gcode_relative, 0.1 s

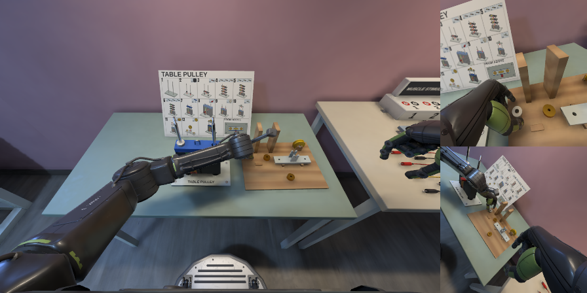R 312 -400 283, 1 0 -100, 91 42 1, 24, tips 15 20 124, 15 74 126, 6 43 74, -10 40 66, -21 39 59. L 538 -123 50, 9 -37 -92, -97 -24 0, 24, tips 15 -20 124, 15 -74 126, 6 -43 74, -10 -40 66, -21 -39 59. Base. Head 0 49. Camera 99 -3 584, 66 0 -75, 0 -100 0

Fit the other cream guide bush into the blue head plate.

T1 G91 G1 X0.0 Y0.0 Z0.0 A0.0 B0.0 C0.0 S23.7
T2 G91 G1 X-0.7 Y-0.8 Z-3.9 A0.0 B0.0 C0.0 S15.5
